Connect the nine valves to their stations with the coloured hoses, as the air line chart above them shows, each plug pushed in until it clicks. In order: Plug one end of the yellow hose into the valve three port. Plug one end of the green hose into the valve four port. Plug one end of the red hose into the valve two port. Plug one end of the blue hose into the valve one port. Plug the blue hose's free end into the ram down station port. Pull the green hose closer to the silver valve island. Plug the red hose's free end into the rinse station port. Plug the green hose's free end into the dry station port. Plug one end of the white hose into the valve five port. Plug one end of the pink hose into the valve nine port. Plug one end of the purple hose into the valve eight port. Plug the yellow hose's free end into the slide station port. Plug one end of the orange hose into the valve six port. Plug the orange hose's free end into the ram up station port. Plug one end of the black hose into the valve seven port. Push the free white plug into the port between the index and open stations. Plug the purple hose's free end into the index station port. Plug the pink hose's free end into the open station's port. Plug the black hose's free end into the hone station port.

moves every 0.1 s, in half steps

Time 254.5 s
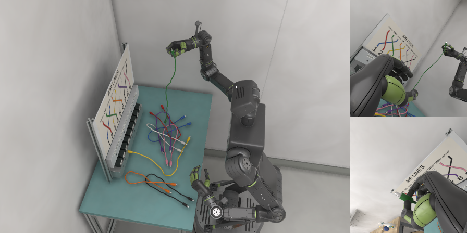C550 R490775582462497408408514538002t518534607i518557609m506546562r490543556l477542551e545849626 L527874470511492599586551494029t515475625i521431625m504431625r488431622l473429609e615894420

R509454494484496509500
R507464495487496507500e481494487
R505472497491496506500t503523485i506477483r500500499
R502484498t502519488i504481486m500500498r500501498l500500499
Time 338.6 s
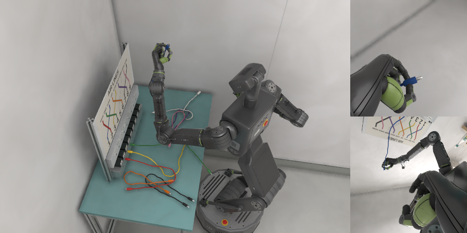C550 R593859606480402502415516449017t517524607i517569608m506544574r490540566l479539559e680892566 L486767587567467566573543448003t518466606i518443608m507454562r489457556l477458551e480867519

L473518465508482504500
L467522458511478507500
L459528448512474508500
L455532441513470510500
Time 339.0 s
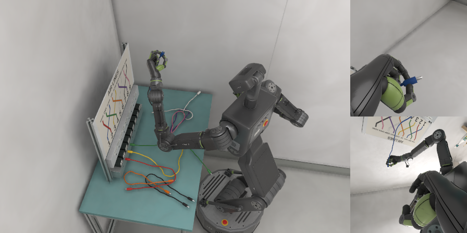C550 R593859606480402502415516449017t517524607i517569608m506544574r490540566l479539559e680892566 L478773578557464574579550464003t518466606i518443608m507454562r489457556l477458551e481875512

L452532428513466512500
L452530412513462512500t501486492i503515491l501500500
L457522400513462512500t502483490i504517489
L465514394513464515500t502481488i504519486e519534439
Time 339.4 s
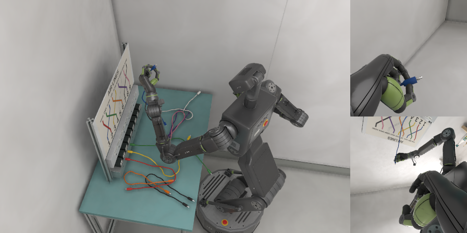C550 R593859606480402502415516449017t517524607i517569608m506544574r490540566l479539559e680892566 L466779560538460583580559492003t518466606i519443608m507454562r489457556l478458551e485885499

L472506387510464515500t503478486i505521484e518526440
L478502385509466513500t503476485i505522483
L481498385506470510500t503476484i505523482
L480496383506472508500
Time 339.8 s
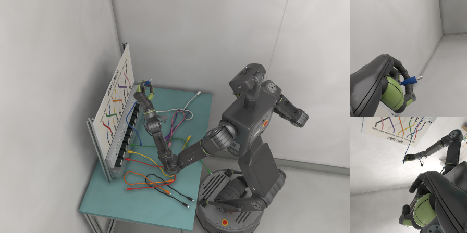C550 R593859606480402502415516449017t517524607i517569608m506544574r490540566l479539559e680892566 L460781535519457588573566516002t517465606i519443607m507454562r489457556l478458551e489890485

L481496382504476505500
L481498382503478503500
L483498384503482500500
L483500384502484496500t503479486i505522484
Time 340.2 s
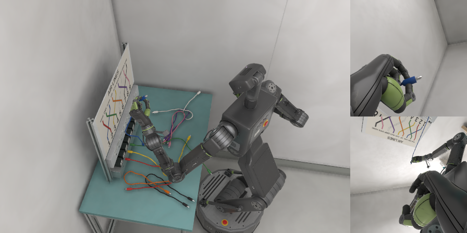C550 R593859606480402502415516449017t517524607i517569608m506544574r490540566l479539559e680892566 L455780509505455589568567530002t517465605i519443607m507454562r489457556l478458551e493891474

L484502382502486493500t503481488i504520486
L485508384504488492500t503480487i504520485
L488516384505492488500t503477485i505522483
L492528389504494483500
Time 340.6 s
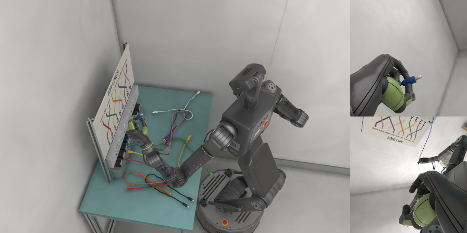C550 R593859606480402502415516449017t517524607i517569608m506544574r490540566l479539559e680892566 L452783483494453588569561538000t517464605i519444607m507454562r489457556l478458551e496891466

L499544396503498479500
L508558407501504476500
L520576431494508471500
L534590453484510466500
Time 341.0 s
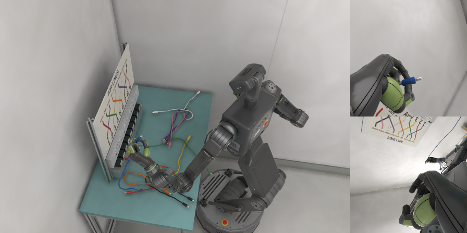C550 R593859606480402502415516449017t517524607i517569608m506544574r490540566l479539559e680892566 L453796462487456589580548536000t516464605i519443607m507454562r489457556l478458551e503894460

L543592477477510464500
L548590491472512461500
L548588504471512456500
L544588512468512453500
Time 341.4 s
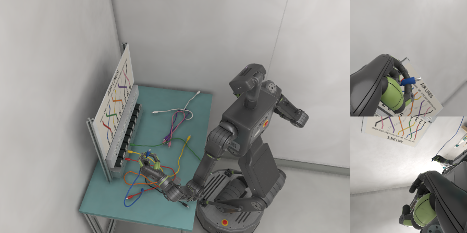C550 R593859606480402502415516449017t517524607i517569608m506544574r490540566l479539559e680892566 L463818459484477596594526522001t515464605i519443608m507454562r489457556l478458551e518899453

L537588519471512451500
L529588525473510450500
L521590534477508448500
L512592539483508446500t506477485i505524481
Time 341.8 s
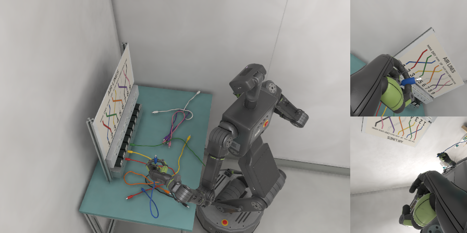C550 R593859606480402502415516449017t517524607i517569608m506544574r490540566l479539559e680892566 L470839464487502599599492513001t515464605i519443608m507454562r489457556l478458551e532900446

L505594543487506445500
L501594544492502447500
L495594546494498447500
L490594547493498448500e527502498
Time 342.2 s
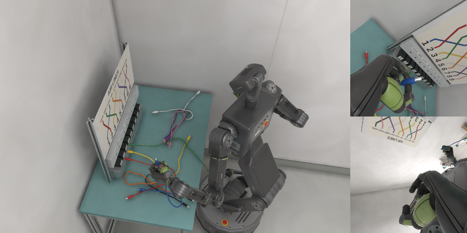C550 R593859606480402502415516449017t517524607i517569608m506544574r490540566l479539559e680892567 L470860473492512599588454512001t516465605i519443608m507454562r489457556l478458551e543901445

L483594548491496450500e515498496
L475594548489494449500e508492491
L472594547487492451500e497486487
L468592546482490455500e483486486
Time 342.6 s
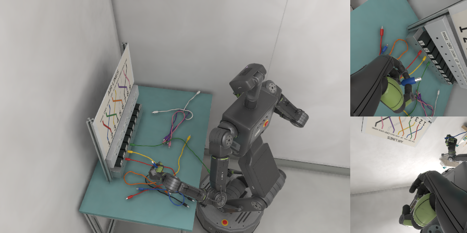C550 R593859606480402502415516449017t517524607i517569608m506544574r490540566l479539559e680892566 L466881483495521598564426519001t516465605i519443608m507454562r489457556l478458551e544900443

L464592544481488459500
L458590543477486464500
L453588543476484468500
L447584542472480474500t507477485
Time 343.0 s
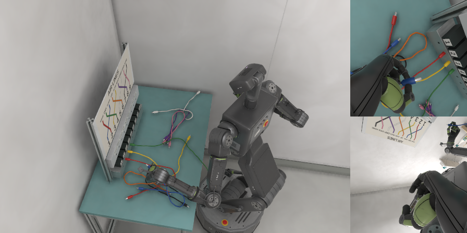C550 R593859606480402502415516449017t517524607i517569608m506544574r490540566l479539559e680892566 L457902492494537593538415537001t516465605i519443608m507454562r489457556l478458551e536897441

L438576542472476482500
L431566540475474489500
L430554535482474497500
L435544532487474500500
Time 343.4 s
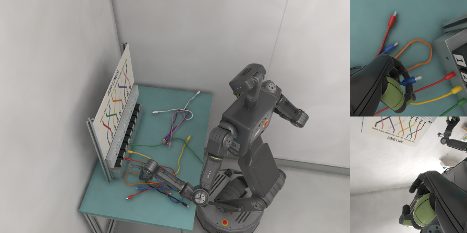C550 R593859606480402502415516449017t517524607i517569608m506544574r490540566l479539559e680892566 L442919500483553583521420556001t518465605i519443608m507454562r489457556l478458551e523896445

L444534529491476502500
L451524526494480502500
L460518521497484503500
L470514515497488503500
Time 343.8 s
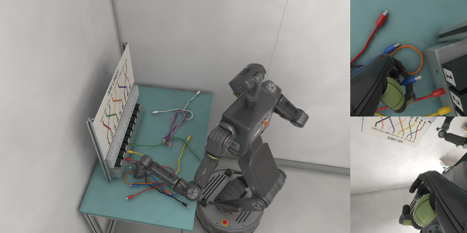C550 R593859606480402502415516449017t517524607i517569608m506544574r490540566l479539559e680892566 L432925505472557577514423562002t518465605i519443608m507454562r489457556l478458551e515897452

L485506510497492503500t504478487i505522482
Lt503482490i504519486m500500499r500499499l500499499
L500498503t503486493i503516489m500500498r500499498
Lt502490496i502512492m500500499
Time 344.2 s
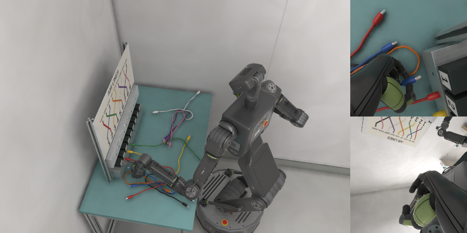C550 R593859606480402502415516449017t517524607i517569608m506544574r490540566l479539559e680892566 L429926506467558575512424564002t518465606i519443608m507454562r490457555l478458550e514898454

Lr500499500
Li500513491m500500501r500500501l501501501
Lt501487493i495511493
hold
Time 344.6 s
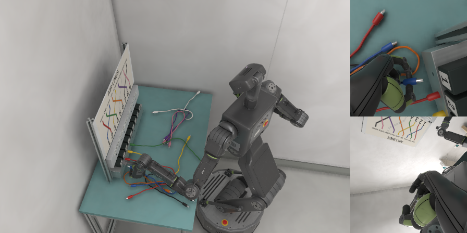C550 R593859606480402502415516449017t517524607i517569608m506544574r490540566l479539559e680892566 L429926506467558575512424564002t517466606i525444608m507454561r490456555l478458550e514898454

hold
hold
L494498502500502497500
L487500506500506494500
